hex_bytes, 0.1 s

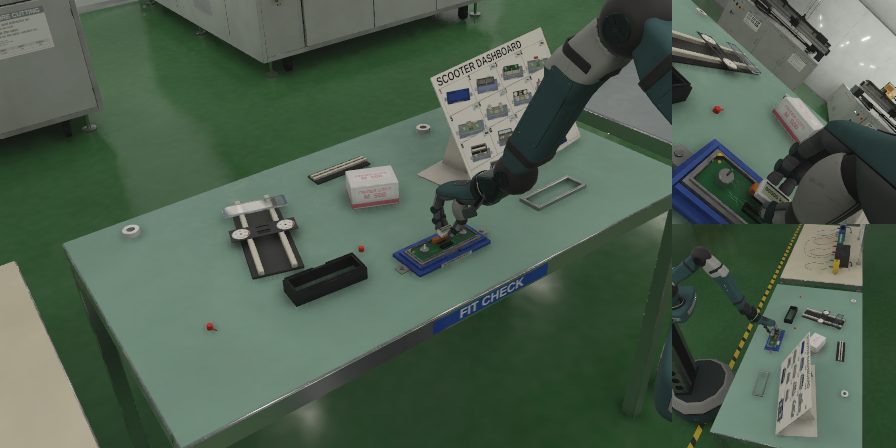R 170 805 1171, -13 98 12, -53 -18 83, 15, tips 15 31 124, 24 61 126, 7 61 125. Base. Camera 871, -4 56 83, 100 7 0

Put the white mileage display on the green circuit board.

8027FB817800800800FEE800800800800800800800800800800800800
